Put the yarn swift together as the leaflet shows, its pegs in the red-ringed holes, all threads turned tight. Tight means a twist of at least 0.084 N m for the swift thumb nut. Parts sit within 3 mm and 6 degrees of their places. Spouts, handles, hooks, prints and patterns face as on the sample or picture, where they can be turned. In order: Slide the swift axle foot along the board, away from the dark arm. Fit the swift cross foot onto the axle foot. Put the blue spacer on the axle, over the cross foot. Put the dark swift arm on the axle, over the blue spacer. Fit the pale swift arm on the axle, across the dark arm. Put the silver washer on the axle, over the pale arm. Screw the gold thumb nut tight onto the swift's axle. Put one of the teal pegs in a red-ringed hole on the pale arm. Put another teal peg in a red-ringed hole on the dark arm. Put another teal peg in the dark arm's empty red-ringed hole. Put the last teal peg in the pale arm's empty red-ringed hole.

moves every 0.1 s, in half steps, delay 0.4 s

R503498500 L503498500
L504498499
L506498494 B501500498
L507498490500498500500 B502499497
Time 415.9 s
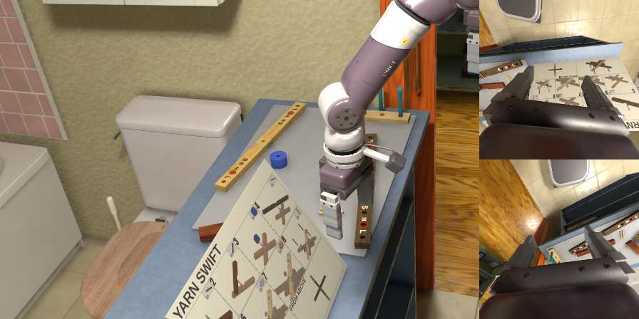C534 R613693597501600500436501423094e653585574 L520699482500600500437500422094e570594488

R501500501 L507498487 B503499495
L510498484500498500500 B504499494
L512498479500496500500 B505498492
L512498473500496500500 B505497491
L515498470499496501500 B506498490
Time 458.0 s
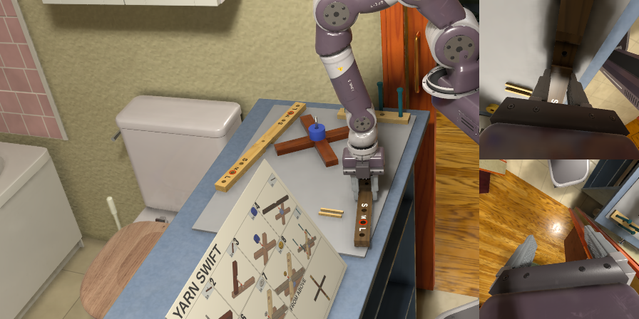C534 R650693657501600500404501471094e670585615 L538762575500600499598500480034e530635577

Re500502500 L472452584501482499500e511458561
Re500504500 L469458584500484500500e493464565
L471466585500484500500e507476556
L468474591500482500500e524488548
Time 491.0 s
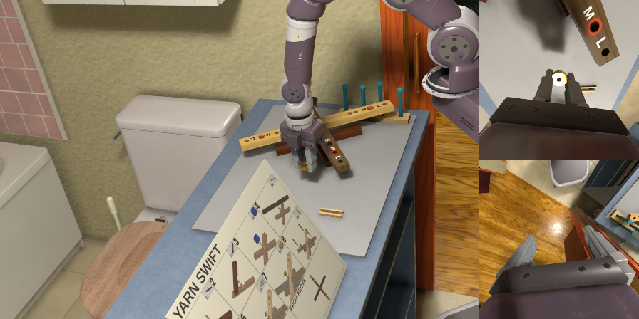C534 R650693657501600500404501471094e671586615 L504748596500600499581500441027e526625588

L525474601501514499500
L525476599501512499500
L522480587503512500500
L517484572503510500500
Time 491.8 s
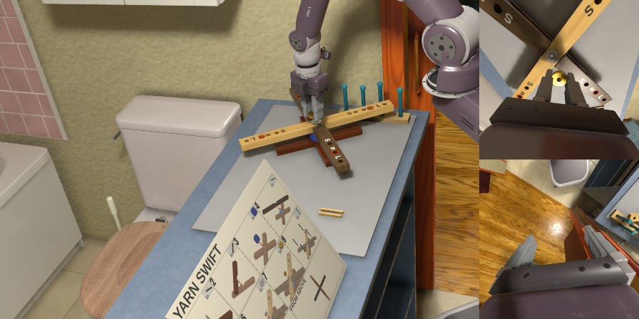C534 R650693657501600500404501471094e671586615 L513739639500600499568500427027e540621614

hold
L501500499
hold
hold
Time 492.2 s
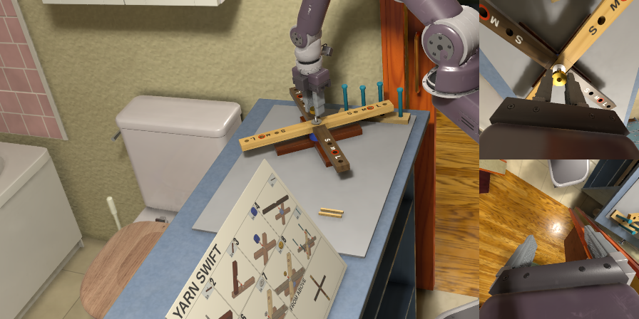C534 R650693657501600500404501471094e671586615 L514741645501600500566499425027e541624619

hold
hold
L503498497
hold
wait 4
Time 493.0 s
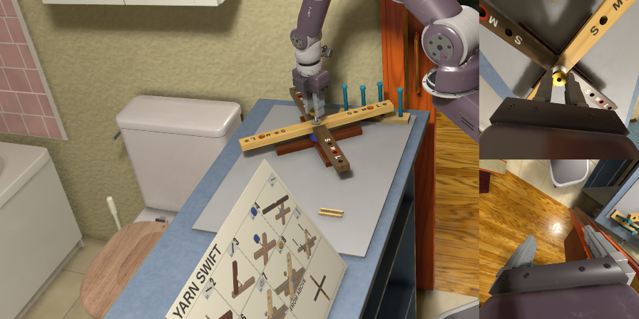C534 R650693657501600500404501471094e671586615 L514742645500600500566500425027e541625619

L503504497
L503510497
L501512499
L501512499
L503512497
L501508499
L503504497
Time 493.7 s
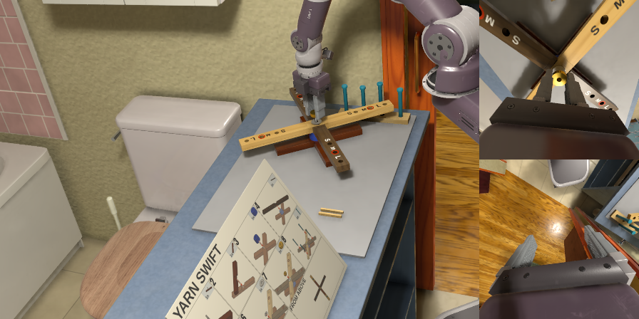C534 R650693657501600500404501471094e671586615 L515744645501600500566500425027e541626619

hold
hold
hold
L501502499500528500500
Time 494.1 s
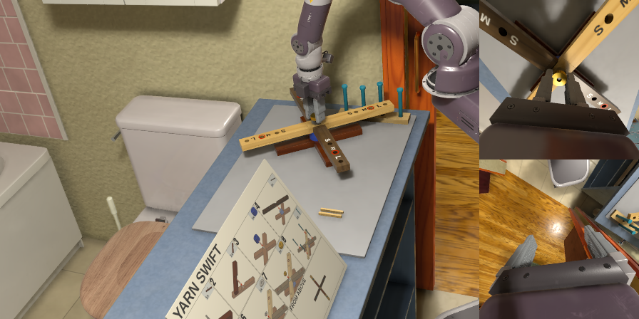C534 R650693657501600500404501471094e671586615 L514746645500600500566500425027e540628620

L501502499500560500500
L501502499500582500500
L501502499500596500500
L503502497500604500500
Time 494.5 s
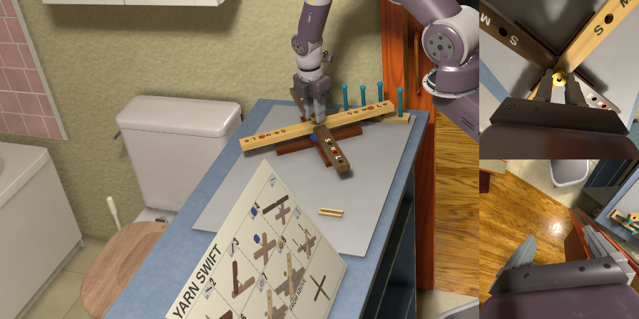C534 R650693657501600500404501471094e671586615 L514746645500600500564500423027e540628620

L503502497500606500500
L503502497500604500500
L501502496500604500500
L501502496500606500500
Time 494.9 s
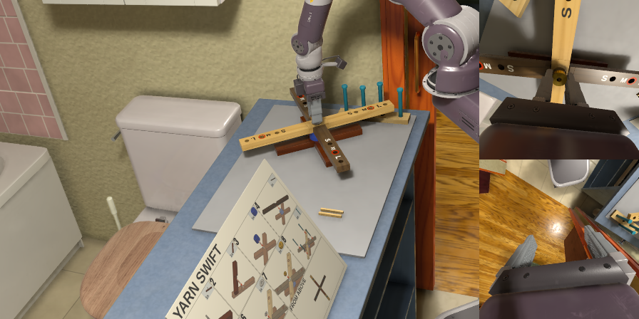C534 R650693657501600500404501471094e671586615 L514746645500600500505500400027e540628620

L501502496500606500500
L501502496500604500500
L501502496500604500500
L501502496500606500500
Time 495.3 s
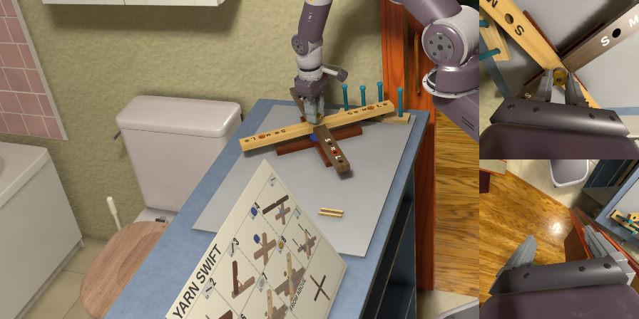C534 R650693657501600500404501471094e671586615 L514746645500600500433500426027e540628620

L501502496500606500500
L501502496500604500500
L501502496499604501500
L500502494500604503500
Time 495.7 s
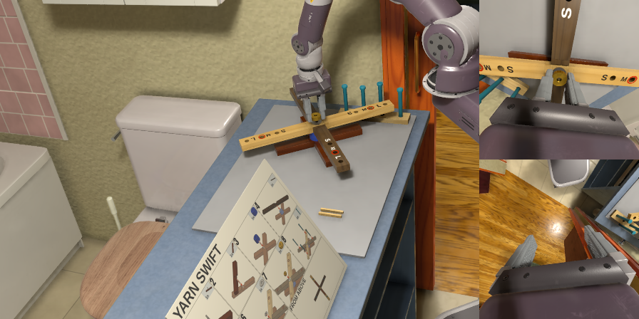C534 R650693657501600500404501471094e671586615 L515746645500600500400500496027e540628620

L499502496500604500500
L500502497500606500500
L500502497501606501500
L500502497500604500500
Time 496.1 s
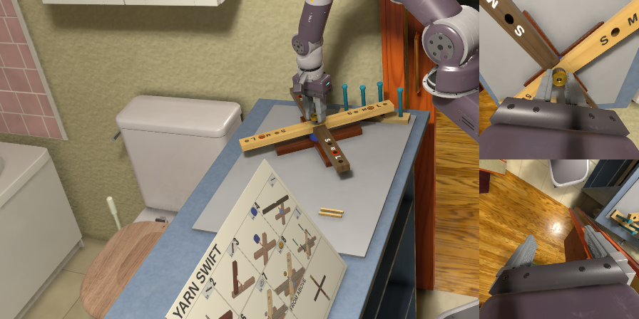C534 R650693657501600500404501471094e671586615 L515746645500600500426500568027e540628620

L500502497500602500500
L500502497501590501500
L500502497500570500500
L500502500500542500500
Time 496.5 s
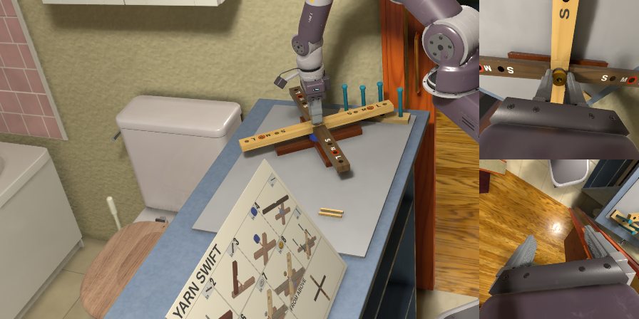C534 R650693657501600500404501471094e671586615 L515746645500600500496500600027e540628620

hold
hold
hold
L500502500500500500512
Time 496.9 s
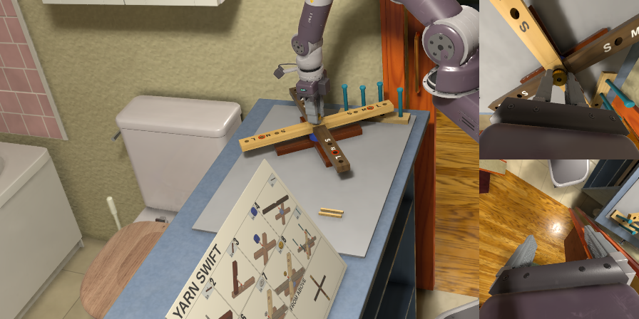C534 R650693657501600500404501471094e671586615 L515746645500600500553500585027e540629620

hold
hold
hold
L503496497500484500500
L503496497500456500500
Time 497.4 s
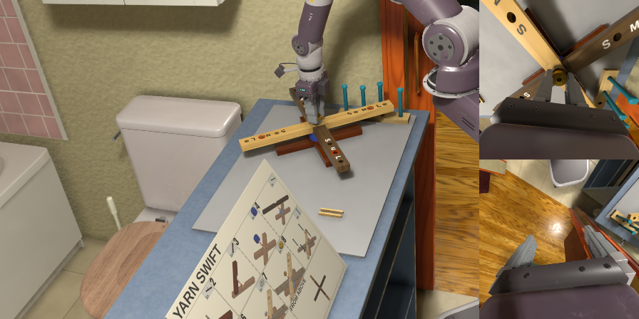C534 R650693657501600500404501471094e671586615 L515746645500600500555500583033e540629620

L503498497501428501500
L501498499501406501500
L501498499500394500500
L501498499499392499500
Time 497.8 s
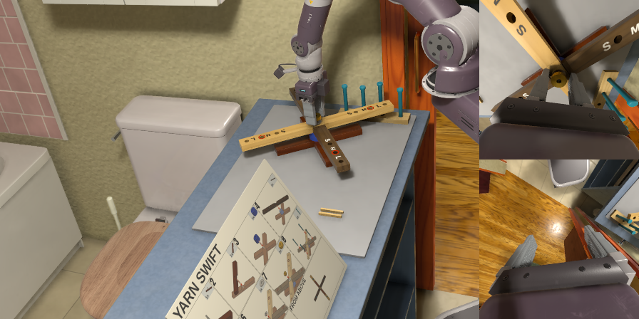C534 R650693657501600500404501471094e671586615 L514746645500600500551500586039e540629620

L501498499500392500500
L501498499500392500500
L501498499500392500500
L501498499500392500500
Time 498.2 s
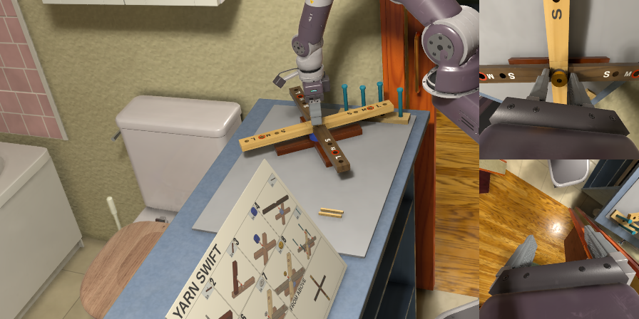C534 R650693657501600500404501471094e671586615 L514746645500600500487500599039e540629620

L503498500500392500500
L503498500500390500500
L501498499500390500500
L503498497500392500500
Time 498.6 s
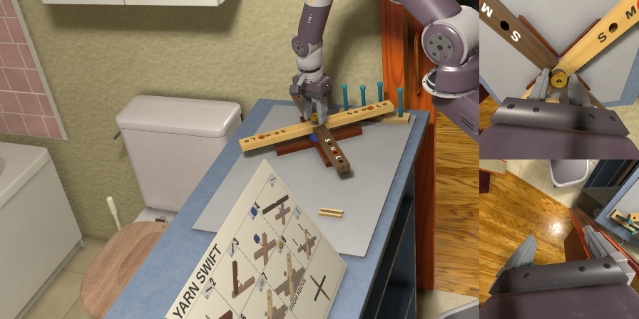C534 R650693657501600500404501471094e671586615 L514746645500600500419500558039e540629620

L503498497500392500500
L501498499500392500500
L501496499500392500500
L501498499500392500500
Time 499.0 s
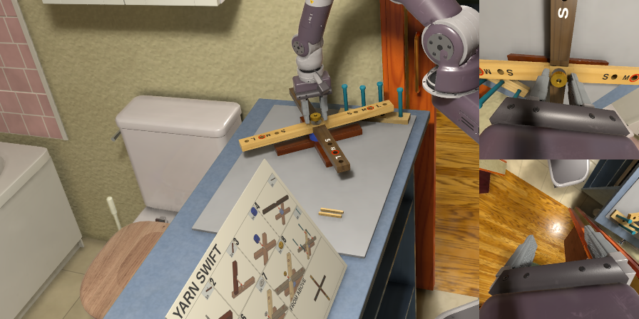C534 R650693657501600500404501471094e671586615 L514747645500600500402500479039e540629620

L501498499500392500500
L503498500500392500500
Re500502500 L503498500501392501500e496496504
Re497496506 L501498499501392501500e497496503
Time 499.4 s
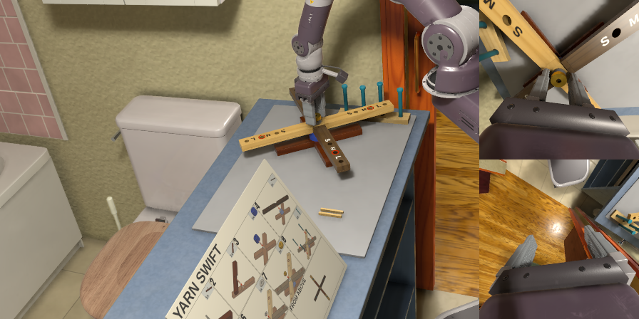C534 R650693657501600500404501471094e671586615 L514746645500600499448499414039e540629620

L503498497500390500500
L503498497500390500500
L501498499500392500500
L501496499501392501500
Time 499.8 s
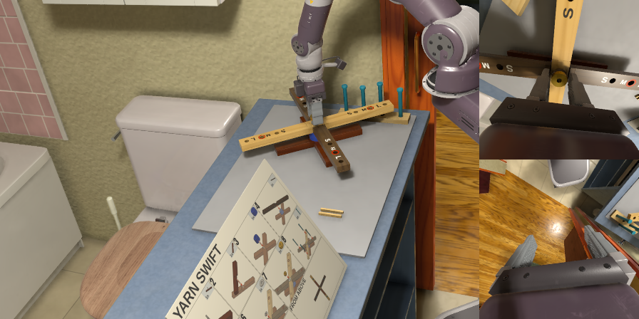C534 R650693657501600500404501471094e671586615 L514746645500600500528500404039e540629620

L501498499501392501500
L503498500500392500500
L503498500500400500500
L501498499500414500500
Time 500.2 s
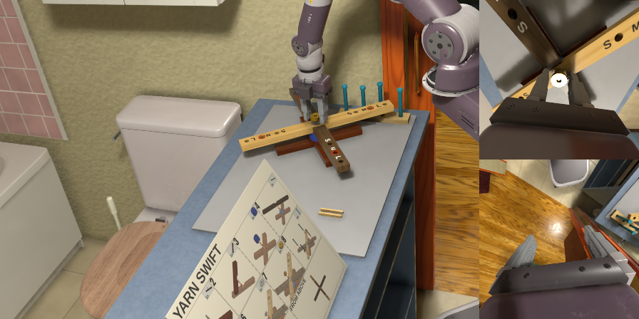C534 R650693657501600500404501471094e671585615 L514746645500600499589499455039e540629620

L503498497500442500500
L501498499500474500500
L501498499
hold
